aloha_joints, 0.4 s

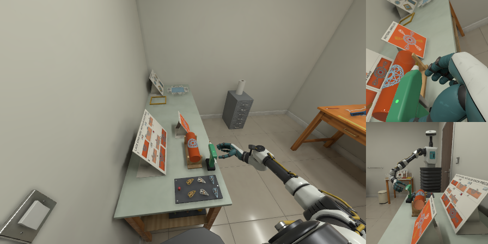R joints -5 55 78 130 -35 -5, 465 -427 146, 40 84 -38, 89 -45 -5, 74, tips 15 2 125, 21 92 126, 4 91 125, -12 92 121, -27 91 109. Torso joints 433. Base. Camera 73 -37 769, 75 -27 -61, -34 -94 0
[-0.088, 0.955, 1.356, 2.263, -0.602, -0.085, 0.77, 0.015, 0.002, 0.125, 0.021, 0.092, 0.126, 0.004, 0.091, 0.125, -0.012, 0.092, 0.121, -0.027, 0.091, 0.109, 0.433, 0.000, 0.000, 0.000]

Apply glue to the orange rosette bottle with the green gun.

[-0.066, 0.875, 1.248, 2.352, -0.640, -0.252, 0.77, 0.015, 0.003, 0.124, 0.021, 0.092, 0.126, 0.004, 0.091, 0.125, -0.012, 0.092, 0.121, -0.027, 0.094, 0.107, 0.433, 0.000, 0.000, 0.000]
